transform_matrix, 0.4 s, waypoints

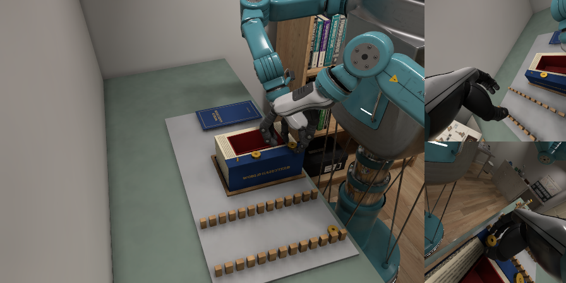R 369 54 131, 0 -1 -100, -26 96 -1, 35, tips 15 22 124, 24 72 126, 7 72 125. L 482 229 311, 0 0 -100, -90 43 0, 46, tips 15 -16 124, 24 -77 125, 7 -77 125. Base. Camera 756 698 748, -18 -75 -64, -96 28 -5
right matrix: -0.964 -0.265 -0.001 0.369 -0.265 0.964 -0.007 0.054 0.003 -0.006 -1.000 0.131; gripper: 0.035; thumb: 0.015 0.022 0.124; index: 0.024 0.072 0.126; middle: 0.007 0.072 0.125
left matrix: -0.429 -0.903 -0.001 0.482 -0.903 0.429 -0.003 0.229 0.003 0.000 -1.000 0.311; gripper: 0.046; thumb: 0.015 -0.016 0.124; index: 0.024 -0.077 0.125; middle: 0.007 -0.077 0.125
base: 0.000 0.000 0.000

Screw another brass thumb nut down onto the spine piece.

right matrix: -0.542 -0.840 -0.004 0.368 -0.840 0.542 -0.009 0.055 0.010 -0.002 -1.000 0.131; middle: 0.006 0.071 0.125
left matrix: -0.429 -0.903 -0.001 0.482 -0.903 0.429 -0.004 0.229 0.004 -0.001 -1.000 0.311; thumb: 0.015 -0.017 0.124
